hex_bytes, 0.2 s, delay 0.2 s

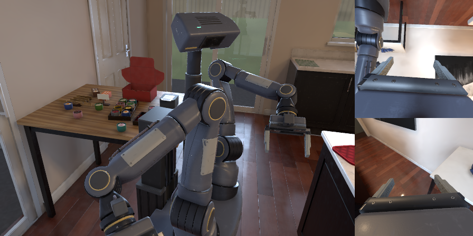R -44 480 277, 48 50 -72, -83 0 -56, 110. L 361 444 706, -21 54 -81, 96 -4 -27, 110. Base. Camera 758, 1 43 90, 100 -2 0

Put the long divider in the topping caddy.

8007F87F68008008000008067FF7F58008008000007FF73D8E2
